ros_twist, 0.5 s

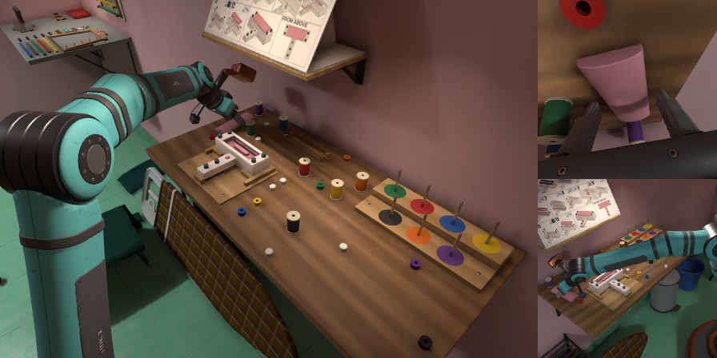R 797 504 22, 58 6 -81, -10 99 0, 66. Camera 214 -334 588, 51 59 -63, 74 -67 -3

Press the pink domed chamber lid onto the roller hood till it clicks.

twist: {linear: {x: 0.001, y: 0.000, z: 0.000}, angular: {x: 0.01, y: 0.00, z: 0.00}}
gripper: {position: 0.026}
